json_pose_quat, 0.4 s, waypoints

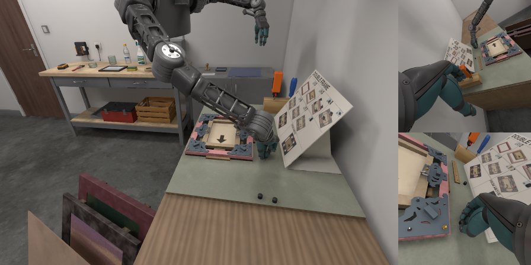R 587 -242 866, 0 0 -100, 25 97 0, 9, tips 15 37 123, 24 62 125, 7 59 124, -10 42 57. L 377 400 1196, 1 0 -100, -57 82 -1, 80, tips 14 0 125, 23 -94 126, 6 -94 125, -10 -40 66. Base. Camera 691 -943 1392, -42 75 -52, 88 47 -5
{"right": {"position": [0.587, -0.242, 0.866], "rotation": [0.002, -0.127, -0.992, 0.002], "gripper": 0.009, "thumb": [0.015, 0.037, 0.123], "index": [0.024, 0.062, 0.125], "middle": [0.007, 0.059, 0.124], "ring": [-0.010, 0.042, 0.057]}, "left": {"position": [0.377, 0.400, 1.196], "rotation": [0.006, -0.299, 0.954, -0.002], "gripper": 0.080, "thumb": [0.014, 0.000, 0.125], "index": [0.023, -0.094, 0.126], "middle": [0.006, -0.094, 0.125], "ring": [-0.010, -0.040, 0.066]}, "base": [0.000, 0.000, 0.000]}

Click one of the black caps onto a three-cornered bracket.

{"right": {"position": [0.586, -0.242, 0.867], "gripper": 0.000, "thumb": [0.016, 0.041, 0.122], "index": [0.023, 0.058, 0.125], "middle": [0.007, 0.057, 0.124], "ring": [-0.011, 0.043, 0.056]}, "left": {"position": [0.378, 0.400, 1.196], "index": [0.023, -0.095, 0.126], "ring": [-0.010, -0.040, 0.065]}}
